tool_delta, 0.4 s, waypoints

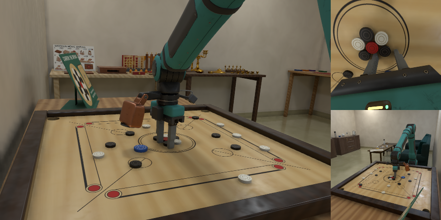R 13 275 731, 0 100 0, 60 0 -80, 45. Base. Camera 289, 1 23 97, 100 -5 0

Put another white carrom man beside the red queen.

R352483476500500500500 B500500500
